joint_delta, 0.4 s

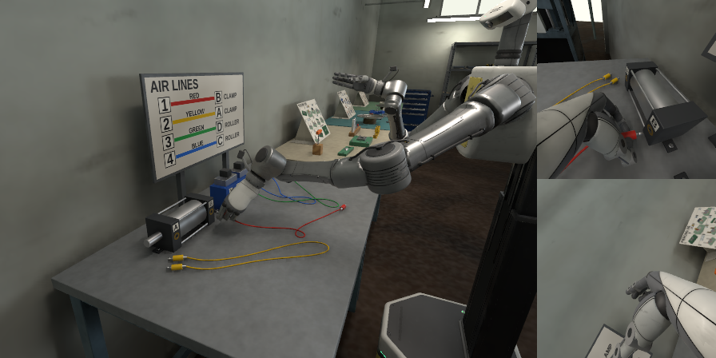R joints 29 31 -28 141 -22 -72 141, 589 -161 457, 74 65 17, 66 -75 3, 104, tips 9 -10 133, 25 112 135, 7 113 135, -11 113 131. L joints 46 52 -55 71 31 -66 143, 798 494 43, 56 -19 -80, 1 -97 24, 2, tips 18 -38 122, 19 -63 123, 7 -49 67, -11 -47 59. Torso joints 776. Base. Camera 308 1232 490, 39 -86 -35, -91 -42 1

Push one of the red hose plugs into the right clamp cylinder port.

R500500500501500499500500i500500500r500500500 L527468497434509504487498t502484494i502514493m500500500r500500501 B500500500
